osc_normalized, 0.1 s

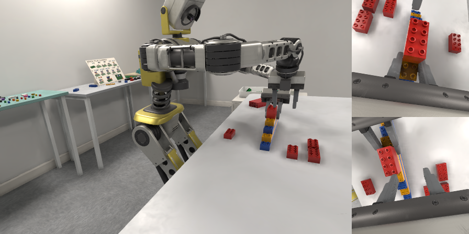R 478 -27 143, 2 26 -97, 100 -5 1, 54. L 437 43 73, -4 -71 -71, -100 6 0, 31. Base. Camera 476 -887 373, -45 84 -31, 89 45 -7

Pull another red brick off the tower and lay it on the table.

[-0.075, 0.049, -0.014, 0.000, 0.000, 0.000, 0.02, 0.000, 0.000, 0.000, 0.000, 0.000, 0.000, 0.62, 0.000, 0.000, 0.000]
